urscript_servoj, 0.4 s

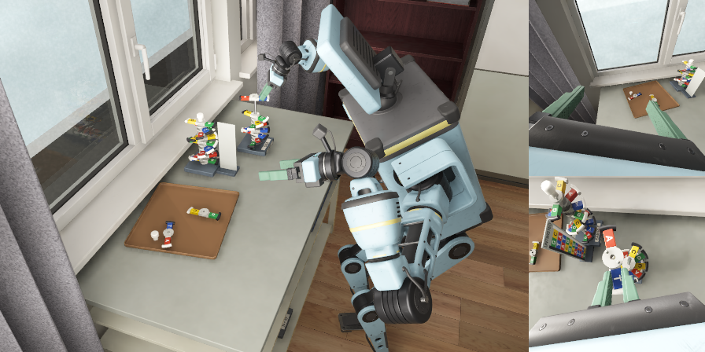R joints 146 105 -101 123 -101 79 25, 411 -527 263, 50 -6 -87, -12 -99 0, 17. L joints 86 60 -11 139 -109 79 15, 467 248 474, 84 -42 -33, -52 -78 -34, 110. Torso joints 378. Base. Camera 595 1131 1140, -9 -79 -61, -99 11 0
servoj([2.5562, 1.8358, -1.7709, 2.1487, -1.7572, 1.3833, 0.4442]) # right
rq_move(216) # right
servoj([1.5025, 1.0555, -0.1858, 2.4201, -1.9004, 1.3863, 0.2584]) # left
rq_move(0) # left
set_torso([0.378])
set_base([0.000, 0.000, 0.0000])

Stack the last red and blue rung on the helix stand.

servoj([2.5370, 1.8649, -1.7576, 2.0902, -1.7401, 1.3718, 0.3557]) # right
rq_move(255) # right
